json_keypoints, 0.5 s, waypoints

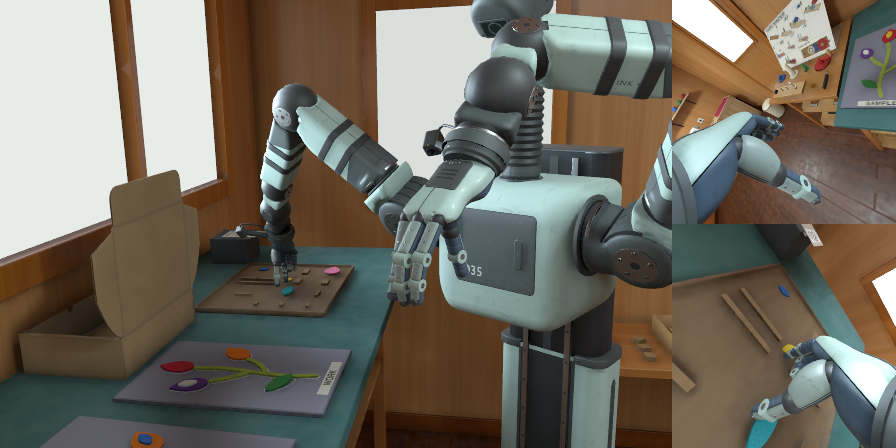R 67 -630 25, 14 11 -98, -79 -59 -18, 51, tips 13 -4 104, 13 83 106, 6 36 62, -8 34 55. L 504 164 291, 0 0 -100, -100 0 0, 81, tips 13 10 103, 18 -89 104, 3 -89 105, -11 -90 102. Base. Camera 971 526 475, -67 -71 -21, -72 69 -3
{"right": {"points": [49.8, -643.6, 143.5, 94.4, -609.4, 31.8, 38.7, -651.2, 19.1], "thumb": [12.7, -3.9, 104.3], "index": [12.9, 82.9, 105.6], "middle": [5.6, 36.2, 62.5], "ring": [-8.3, 33.8, 55.2]}, "left": {"points": [503.9, 164.3, 411.3, 453.6, 164.5, 291.3, 554.2, 164.5, 291.3], "thumb": [12.6, 10.3, 103.3], "index": [17.7, -89.0, 104.3], "middle": [3.4, -89.5, 105.3], "ring": [-10.6, -90.1, 102.1]}, "base": [0.0, 0.0, 0.000]}

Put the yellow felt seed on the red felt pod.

{"right": {"points": [44.3, -656.7, 143.8, 88.7, -622.5, 32.0, 33.4, -664.2, 19.4], "thumb": [12.7, -4.0, 104.3], "index": [13.1, 82.3, 105.5], "middle": [5.6, 36.2, 62.6], "ring": [-8.3, 33.7, 54.6]}, "left": {"points": [503.8, 164.3, 411.3, 453.6, 164.4, 291.2, 554.2, 164.4, 291.3]}, "base": [0.1, 0.1, 0.001]}
